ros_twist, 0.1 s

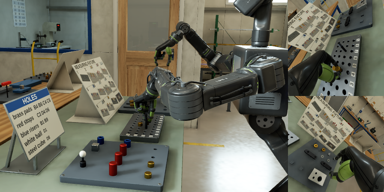R 432 -405 222, 0 0 -100, 100 9 0, 28, tips 15 17 124, 15 76 125, 6 44 75, -10 40 66, -21 39 60. L 450 35 38, 0 0 -100, -67 74 0, 6, tips 16 -32 124, 15 -62 125, 7 -45 63, -10 -43 56, -22 -42 51. Base. Camera 296 1172 399, 14 -96 -22, -99 -15 2

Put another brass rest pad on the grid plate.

right_twist: {linear: {x: 0.000, y: 0.000, z: 0.000}, angular: {x: 0.00, y: 0.00, z: 0.00}}
right_gripper: {position: 0.029}
right_thumb: {thumb_x: 0.000, thumb_y: 0.000, thumb_z: 0.000}
right_index: {index_x: 0.000, index_y: 0.000, index_z: 0.000}
right_middle: {middle_x: 0.000, middle_y: 0.000, middle_z: 0.000}
right_ring: {ring_x: 0.000, ring_y: 0.000, ring_z: 0.000}
right_little: {little_x: 0.000, little_y: 0.000, little_z: 0.000}
left_twist: {linear: {x: -0.002, y: 0.001, z: -0.025}, angular: {x: 0.00, y: 0.00, z: 0.00}}
left_gripper: {position: 0.000}
left_thumb: {thumb_x: 0.000, thumb_y: 0.000, thumb_z: 0.000}
left_index: {index_x: 0.000, index_y: 0.000, index_z: 0.000}
left_middle: {middle_x: 0.000, middle_y: 0.000, middle_z: 0.000}
left_ring: {ring_x: 0.000, ring_y: 0.000, ring_z: 0.000}
left_little: {little_x: 0.000, little_y: 0.000, little_z: 0.000}
cmd_vel: {linear: {x: 0.000, y: 0.000}, angular: {z: 0.00}}
